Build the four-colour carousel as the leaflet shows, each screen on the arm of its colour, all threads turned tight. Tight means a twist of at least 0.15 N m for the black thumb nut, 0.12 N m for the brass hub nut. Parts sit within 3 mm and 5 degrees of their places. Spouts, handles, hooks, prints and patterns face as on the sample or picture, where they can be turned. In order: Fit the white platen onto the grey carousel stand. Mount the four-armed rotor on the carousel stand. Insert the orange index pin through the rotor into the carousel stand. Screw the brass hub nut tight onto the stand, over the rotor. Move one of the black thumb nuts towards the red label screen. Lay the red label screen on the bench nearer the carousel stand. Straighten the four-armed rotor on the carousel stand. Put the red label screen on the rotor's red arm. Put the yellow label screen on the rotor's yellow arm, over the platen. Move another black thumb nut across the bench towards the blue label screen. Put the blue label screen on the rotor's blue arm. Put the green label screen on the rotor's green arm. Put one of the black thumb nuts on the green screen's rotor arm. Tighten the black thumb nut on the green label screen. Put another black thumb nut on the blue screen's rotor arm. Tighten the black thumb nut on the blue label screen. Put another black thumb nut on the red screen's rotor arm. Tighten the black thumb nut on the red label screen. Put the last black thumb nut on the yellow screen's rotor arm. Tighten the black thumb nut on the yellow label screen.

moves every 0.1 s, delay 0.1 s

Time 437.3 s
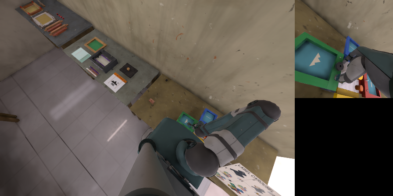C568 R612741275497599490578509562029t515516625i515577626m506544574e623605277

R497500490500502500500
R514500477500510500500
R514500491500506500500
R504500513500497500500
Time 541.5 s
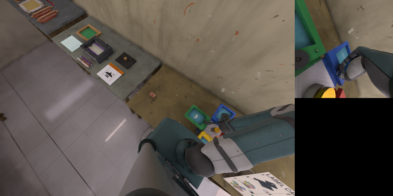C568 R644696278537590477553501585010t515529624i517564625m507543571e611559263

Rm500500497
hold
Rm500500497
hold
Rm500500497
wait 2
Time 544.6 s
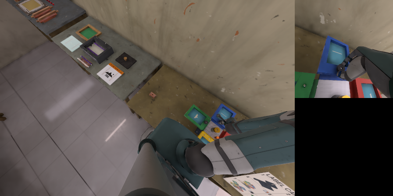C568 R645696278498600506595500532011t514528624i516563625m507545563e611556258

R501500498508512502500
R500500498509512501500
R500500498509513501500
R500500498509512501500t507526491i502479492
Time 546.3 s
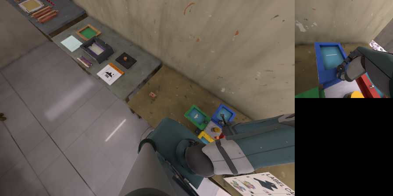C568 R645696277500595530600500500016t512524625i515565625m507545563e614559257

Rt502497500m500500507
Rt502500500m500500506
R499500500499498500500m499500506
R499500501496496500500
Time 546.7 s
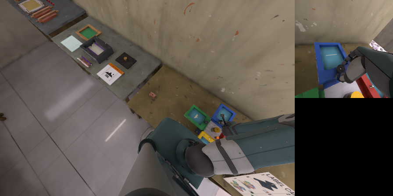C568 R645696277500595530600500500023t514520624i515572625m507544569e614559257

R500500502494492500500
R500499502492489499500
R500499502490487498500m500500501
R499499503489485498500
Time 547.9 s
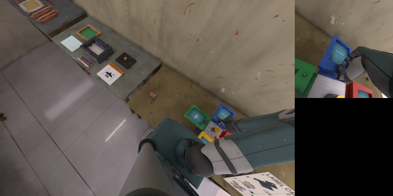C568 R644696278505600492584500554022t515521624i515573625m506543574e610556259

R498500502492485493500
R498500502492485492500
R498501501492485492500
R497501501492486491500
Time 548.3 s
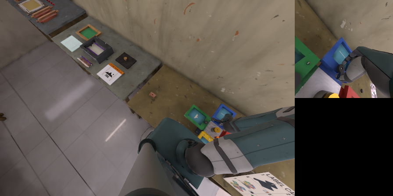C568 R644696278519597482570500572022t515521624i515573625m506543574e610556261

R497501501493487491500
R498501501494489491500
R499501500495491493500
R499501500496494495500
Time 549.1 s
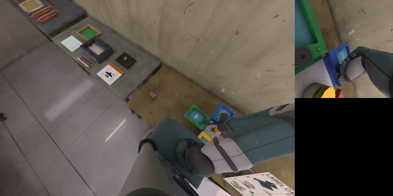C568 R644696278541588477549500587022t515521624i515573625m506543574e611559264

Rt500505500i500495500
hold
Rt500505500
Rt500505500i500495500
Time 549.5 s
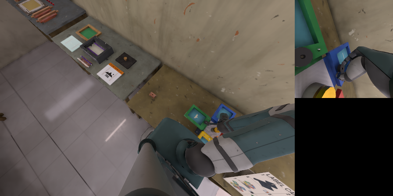C568 R644696278541588477549500587017t515525624i515569625m506543574e611560264

Rt500504500i500495500
Rt500499500i500495500
Rt500504499i500496499
Rt501514496i502488496m500500498
R500500500t502523493i503480493m500500497
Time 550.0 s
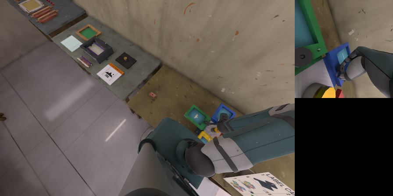C568 R644696278541588477549500587012t515527624i515565625m506543574e611559264

Rt502525491i503477491
Rt502525492m500500497
Ri504477492m500500497
Rm500500497
Rm500500497
hold
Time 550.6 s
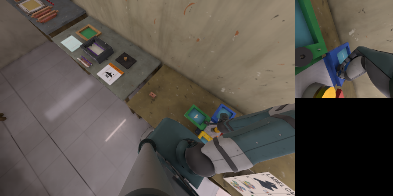C568 R644696278541588477549500587011t515528624i515564625m506544568e611560264

R500500500501501501500m500500497
R501499500502504503500
R502499500503506505500m500500497
R502499500505508507500
R502499500506510508500
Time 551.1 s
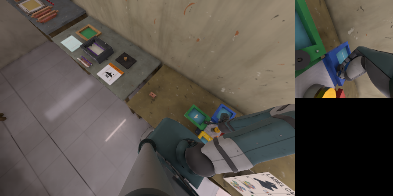C568 R644696278536590477553500585011t515528624i515564625m506544565e611559263

R502499499506511508500t503525491m500501499
R502499499506512508500
R503499499507513507500
R503499498507513507500t507525492m500501499
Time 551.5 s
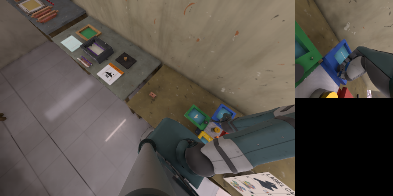C568 R644696279522596481566500575011t512528624i515563625m506544563e610557261

R502499498507512506500
R502499498507513506500
R502499497507513506500t509526491i503479492
R502499497506512505500
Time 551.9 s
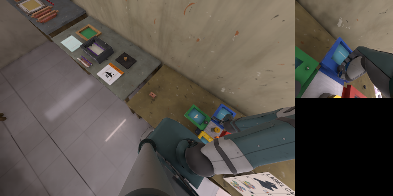C568 R644696279510599488579499561011t510528624i516563625m506545562e610556260

R502499497506511504500
R501499497505509503500
R501500497504507502500t511526491i503480492
R501500498502504502500
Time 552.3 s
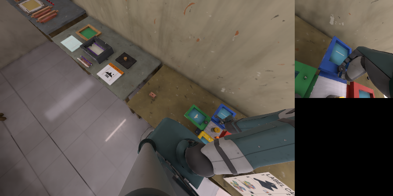C568 R644696279503600496588500548011t510528624i515563625m506545562e610556259

R501499498501502501500
hold
Rt513526491
hold
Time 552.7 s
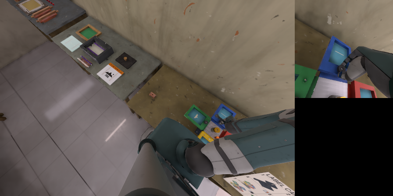C568 R644696278501600498589500545011t510528624i515563625m506545562e610556259

hold
hold
R501499497
hold
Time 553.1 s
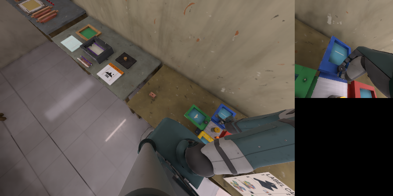C568 R644696278501600498589500545012t511528624i515563625m506545562e610556259

hold
hold
R501499497502503501500
R501499497503506502500
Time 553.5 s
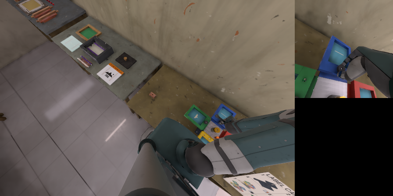C568 R645696278501600498589500545012t512528624i515563625m506545562e610556258

R501499497505509503500t512526491i503481493
R501499496507512503500
R501499496508513503500
R501500496509513502500
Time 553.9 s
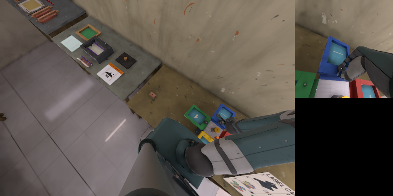C568 R645696278498600505594500534012t513528624i515563625m506545562e611556258

R501500496509514502500
R501500496509513502500
R501500496508512502500
R500500496507510501500
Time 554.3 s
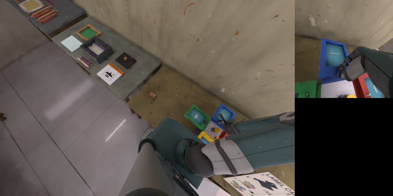C568 R645696278497598518599500516012t512528624i515564625m506545562e612557257

R500500496506508501500t513526490
R501500497504506500500
R501500497
Rt514526491
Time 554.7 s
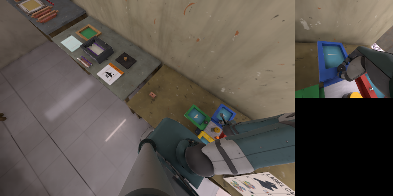C568 R644696278499596527600500506012t512528624i515564625m506545562e613558257

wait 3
Rt515526491
R502500497
hold
R501500497
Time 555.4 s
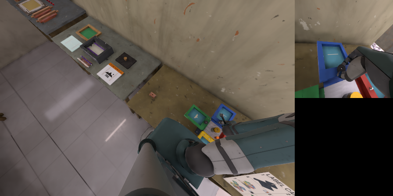C568 R645696278499596527600500505012t512528624i515564625m506545562e613558257

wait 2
Rt508514497i501490497
Rt499500500i500499500
Rt500498500i500502500
Rt501496500i500504500
Rt502493500i500507500m500500502
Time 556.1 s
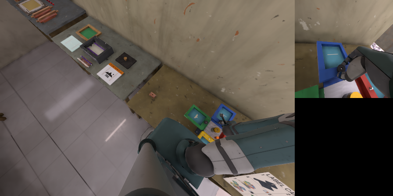C568 R645696277499596527600500505015t511526624i515566625m506545562e613558257

Rt503494500i500507500m500499506
Rt502497500i500504500
Rt502500500i500501500m500500506
R501500500499499500500m500500506
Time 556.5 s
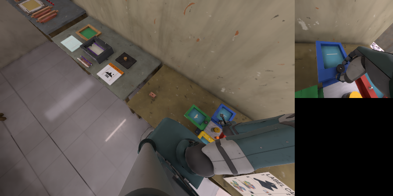C568 R645696277499596527600500504024t514520624i515573625m506544567e614558257

R501500500497496500500m500499505
R500500501494493500500t500501500m500500502
R500499502492490500500m500500502
R500499502491487499500
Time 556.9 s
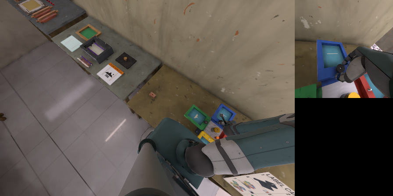C568 R645696277498597523600500510023t515521624i515573625m506544573e613558257

R500500502490486498500
R500500502490485497500
R500500503490485497500
R499500503491485497500
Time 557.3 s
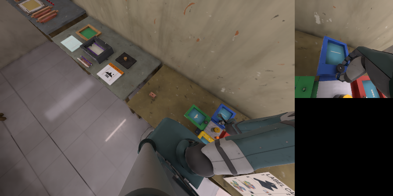C568 R645696277497600508595500530022t515521624i515573625m506544574e611556257

R499500502491485496500
R499499502491485495500
R499499502492485495500
R498500502492486494500
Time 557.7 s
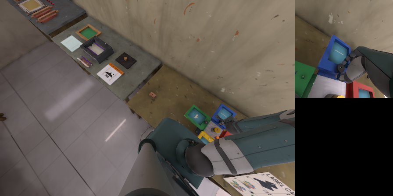C568 R645696278503600494586500550022t515521624i515573625m506544574e610556258

R498501502492486494500
R498501501492486494500
R498500501493488494500
R499500501495491495500
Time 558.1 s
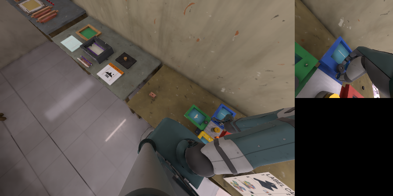C568 R645696278515598484574500568022t515521624i515573625m506544574e610556260

R499500501497494497500
R499501500498497498500
hold
R500500500
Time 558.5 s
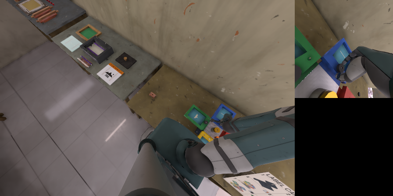C568 R645696278522595480566500575022t515521624i515573625m506544574e610557261

R500500500500500500500
Rt500505500i500495500
hold
Ri500495500
Rt500504500i500495500
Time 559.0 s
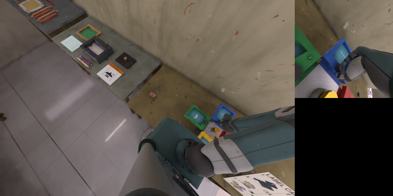C568 R645696278522595480566500575016t515525624i515569625m506544574e610557261

Rt500504500i500495500
Rt500504500i500495500
Rt500504499i500496499
Rt501508498i501492498m500500497
Rt501510497i502490497
Rt501512497i502488497m500500497
Rm500500497
Ri501488497m500500497
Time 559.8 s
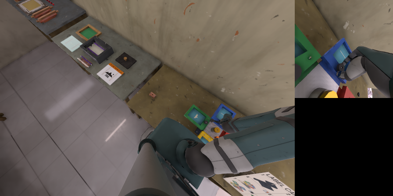C568 R645696278522595480566500575011t515528624i516565625m506544571e610557261

Rt501512497m500500497
Rt501513497m500500497
Ri502488496m500500497
Ri502487496m500500497
R500499501t501514496m500500497
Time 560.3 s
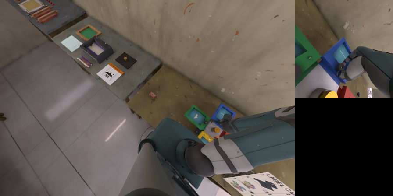C568 R645696278522595480566500575011t515528624i515565625m507544566e610557261

R499499502i502486496m500500497
Rm500501498
R499500501500500500500t502515496
hold
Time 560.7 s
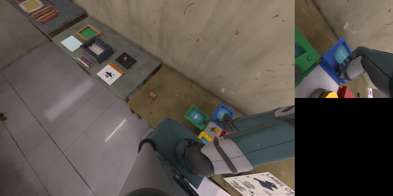C568 R644696278522596480566500575011t515528624i515564625m507545563e610557261

Rt502516495i503485495
hold
R501499500501502501500t502517495
R501499500503505503500i502484495
R501499500505509505500
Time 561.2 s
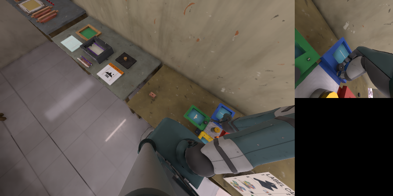C568 R644696278521596481567500574011t515528624i516564625m507545563e610557261

R502499499507512506500t503518495
R503499499507513506500t504519494i503483494
R503499498508514506500
R502499498508515506500
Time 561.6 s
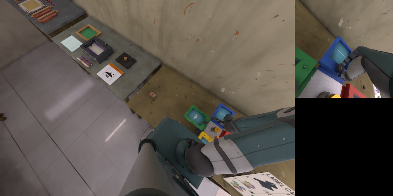C568 R644696278511599487578500563011t512528624i516563625m507545563e610556260

R502499498508515505500
R502499498508514504500t508519495i501485495
R501499498507512503500
R501499498506510503500t511519494
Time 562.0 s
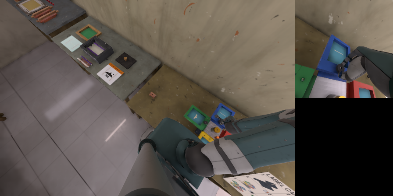C568 R645696278501600498589500545010t510528624i517562625m507545563e611556259

R501499498504507502500
R501499499502504501500t513519494i501486495
hold
hold
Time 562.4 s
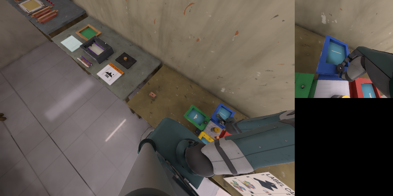C568 R644696278498600504593500536010t509529624i517562625m507545563e611556258

Rt515520495
hold
hold
hold
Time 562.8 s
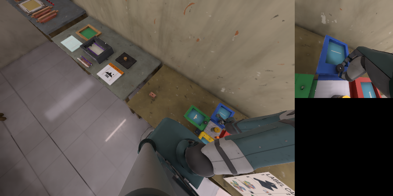C568 R644696278498600504594500535010t509528624i517562625m507545563e611556258

hold
hold
hold
hold
R501499500498497499500
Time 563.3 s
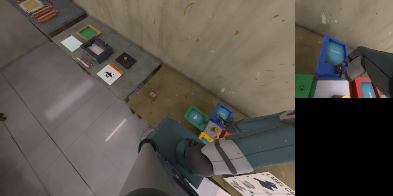C568 R644696278498600504593500536010t510528624i517562625m507545563e611556258

R501499500495493497500
R501499500494491497500
R501499501495491497500t510515496i500490497
R501499501497495498500t503505499i500497499
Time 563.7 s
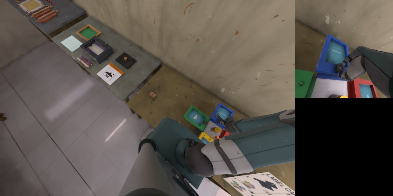C568 R644696278501600499590500544010t512528624i517562625m507545563e611556259

Rt498499500i500501500
Rt498497500i501503500
Rt499496499i501505500
R500500499t502493499i500509500m500499505
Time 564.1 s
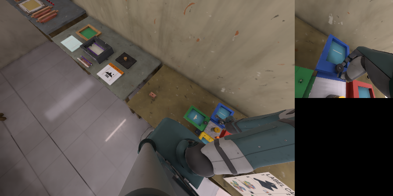C568 R645696278503600496588500547014t510526625i516563625m507545563e610556259

Rt504494500i499507501m500499506
Rt504497501m500500506
Ri499502500m500500506
Rt501501500i499501500m500499505
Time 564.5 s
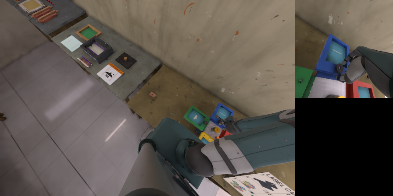C568 R645696278503600496588500547024t514519624i516572625m507544568e610556259

Rm500499504
hold
hold
R500489500t501496500i500504500
